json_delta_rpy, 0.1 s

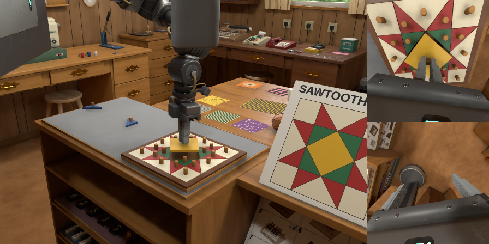R 425 -434 1302, 0 0 -100, 0 -100 0, 110. L 444 305 880, 0 0 -100, 45 -89 0, 10. Base. Camera 416 -657 1318, 3 93 -37, 100 -3 0

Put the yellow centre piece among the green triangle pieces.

{"left": {"position": {"x": 0.4, "y": 0.1, "z": -5.8}, "grip": 0.00}}
